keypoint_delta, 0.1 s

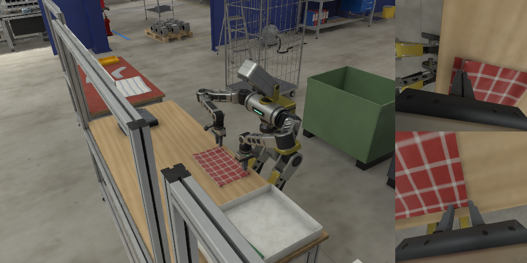R 75 1135 1739, 0 100 0, -46 0 89, 33. L 212 1143 1470, -1 100 0, -89 -1 -46, 2. Base. Camera 1977, -3 51 86, 100 6 0

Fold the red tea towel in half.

R490493495502500497498500505 L500496500504500502496500498
